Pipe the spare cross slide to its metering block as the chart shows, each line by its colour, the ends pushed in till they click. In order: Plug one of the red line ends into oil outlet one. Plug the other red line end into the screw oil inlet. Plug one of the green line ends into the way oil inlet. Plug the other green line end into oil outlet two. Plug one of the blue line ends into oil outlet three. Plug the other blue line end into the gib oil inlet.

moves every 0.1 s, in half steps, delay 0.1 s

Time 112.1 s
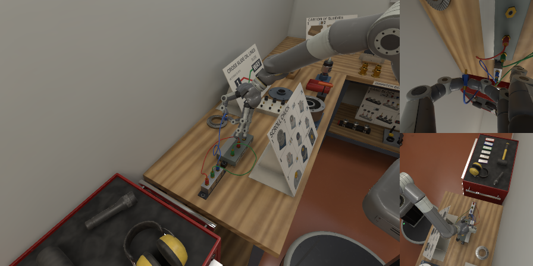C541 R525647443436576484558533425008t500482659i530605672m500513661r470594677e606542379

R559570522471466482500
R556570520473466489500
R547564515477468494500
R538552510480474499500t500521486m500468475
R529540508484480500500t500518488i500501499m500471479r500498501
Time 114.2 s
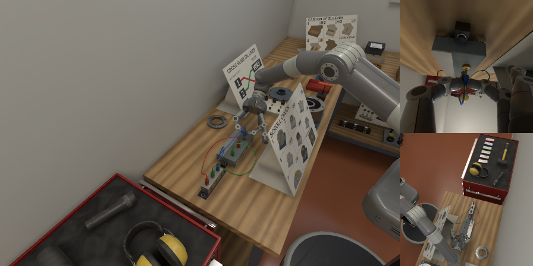C541 R547674448463566435588503453008t500482659i530596676m500512661r470594676e606577416

R500504500
R500504500
R500504500
R500504500
hold
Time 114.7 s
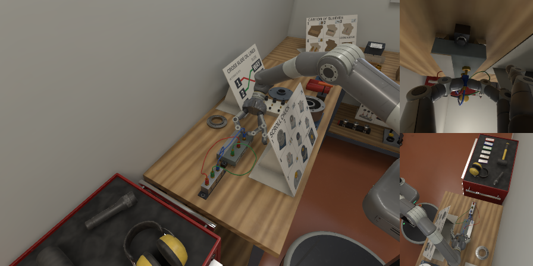C541 R546675448463566435588503453006t500482658i530596676m500511661r470594676e606578416

hold
Rt500512493i500499500m500481488
Rt500511494m500483489
R500500500499500502500
R502500501497500503500
R503500503495500506500t500511493
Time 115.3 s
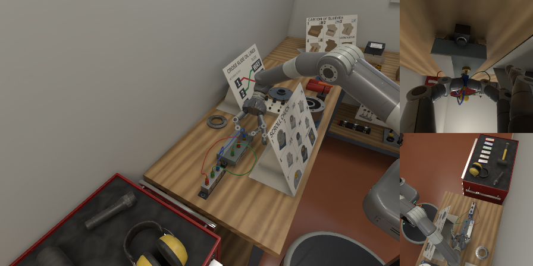C541 R546676448462565434588503453006t500482658i530594676m500511661r470594676e606578417

R503502503495500509500
R503502503496500507500t500512493m500481488
R502500501497500503500t500514491m500478485
Rt500516490m500475482
Ri500499500r500499501
